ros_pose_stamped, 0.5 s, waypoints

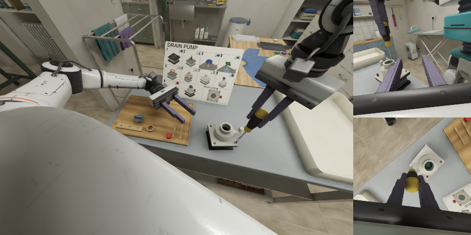R 451 -56 235, 0 0 -100, 46 89 0, 29. L 400 156 164, -26 -96 -5, -96 26 0, 50. Base. Head 32 52. Camera 133 40 527, 52 32 -79, 53 -85 0
right_pose: {position: {x: 0.4505, y: -0.0556, z: 0.2352}, orientation: {x: 0.235, y: 0.972, z: -0.001, w: 0.001}}
right_gripper: {position: 0.0286}
left_pose: {position: {x: 0.4002, y: 0.1561, z: 0.1638}, orientation: {x: 0.440, y: -0.577, z: 0.417, w: 0.547}}
left_gripper: {position: 0.0498}
base: {forward: 0.0000, left: 0.0000, turn_left: 0.000}
head: {pan: 0.558, tilt: 0.914}

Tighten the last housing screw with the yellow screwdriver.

right_pose: {position: {x: 0.4505, y: -0.0549, z: 0.2391}, orientation: {x: 0.375, y: 0.927, z: 0.000, w: 0.002}}
right_gripper: {position: 0.0187}
left_pose: {position: {x: 0.4006, y: 0.1562, z: 0.1637}, orientation: {x: 0.440, y: -0.577, z: 0.417, w: 0.547}}
